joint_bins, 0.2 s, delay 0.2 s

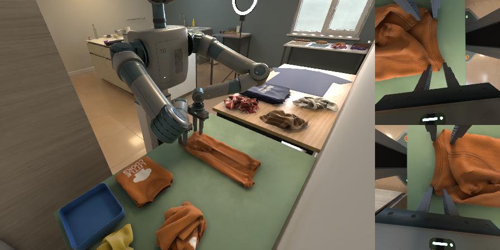R joints 74 15 -130 139 46 -76 45, 256 -85 16, -1 0 -100, 100 0 -1, 32. L joints 74 11 -130 138 47 -75 48, 249 65 17, -2 0 -100, -100 0 2, 36. Torso joints 760. Base. Camera 848 -616 699, -59 57 -57, 72 70 -4

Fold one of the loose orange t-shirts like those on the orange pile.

130 129 128 127 129 129 126 22 129 129 128 127 129 130 126 18 128 128 128 128
